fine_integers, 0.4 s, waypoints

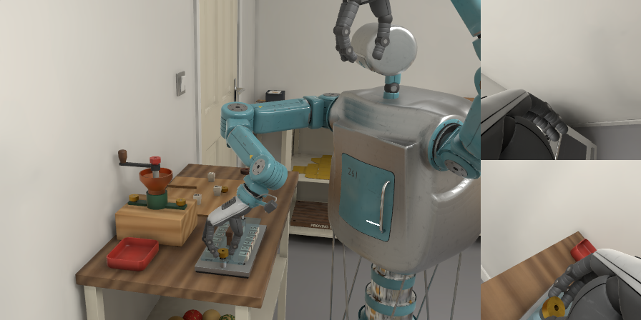R 530 -47 910, 1 0 -100, 89 -46 1, 19, tips 13 29 124, 25 64 125, 5 63 125. L 451 300 1406, 0 0 -100, -100 0 0, 45, tips 15 -17 124, 21 -77 125, 4 -77 125. Base. Camera 985 899 1471, -45 -84 -30, -89 47 1
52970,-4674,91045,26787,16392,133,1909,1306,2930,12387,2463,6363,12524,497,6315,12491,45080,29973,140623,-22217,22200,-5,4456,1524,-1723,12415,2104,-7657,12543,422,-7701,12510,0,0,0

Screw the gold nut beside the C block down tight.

52968,-4653,91008,23888,20433,-29,2706,1273,2489,12400,2518,6916,12531,494,6901,12505,45022,29962,140690,-22228,22199,-9,4472,1533,-1627,12449,2102,-7723,12565,420,-7737,12538,31,42,-1
